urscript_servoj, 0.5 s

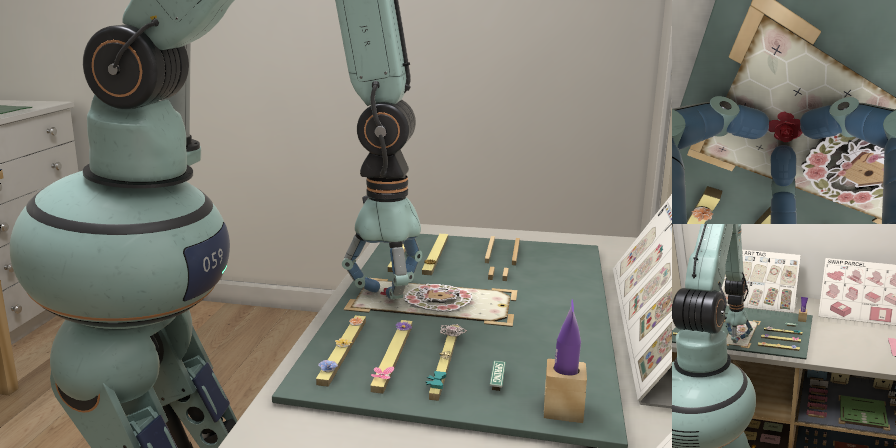R joints -1 37 128 -1 10 2, 364 10 17, 1 0 -100, 100 1 1, 23, tips 0 -20 131, 17 11 132, -17 9 132. Torso joints 303. Base. Camera 588 -985 446, -28 91 -30, 96 29 -2
servoj([-0.0253, 0.6377, 2.2278, -0.0156, 0.1685, 0.0290])
rq_move(213)
set_thumb([0.000, -0.020, 0.131])
set_index([0.017, 0.011, 0.132])
set_middle([-0.017, 0.009, 0.132])
set_torso([0.303])
set_base([0.000, 0.000, 0.0000])

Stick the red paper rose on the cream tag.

servoj([-0.0253, 0.6329, 2.2293, -0.0147, 0.1716, 0.0282])
rq_move(201)
set_thumb([0.000, -0.022, 0.132])
set_index([0.020, 0.012, 0.133])
set_middle([-0.020, 0.011, 0.133])
